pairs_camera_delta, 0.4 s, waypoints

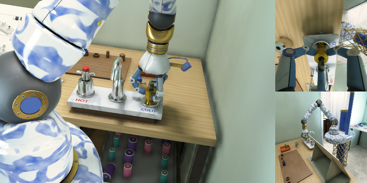R 40 11 852, -10 85 52, -64 35 -68, 28, tips 0 -22 132, 19 12 132, -20 11 132. Base. Camera 1372, 10 -85 -52

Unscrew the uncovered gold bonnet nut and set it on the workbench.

position x=+1 y=+0 z=-2 rotation rx=-1.6 ry=+14.0 rz=+8.5 grip=+6 thumb thumb_x=+0 thumb_y=-3 thumb_z=-1 index index_x=+4 index_y=+1 index_z=-1 middle middle_x=-3 middle_y=+2 middle_z=+0 | base forward=+0 left=+0 turn_left=+0.0
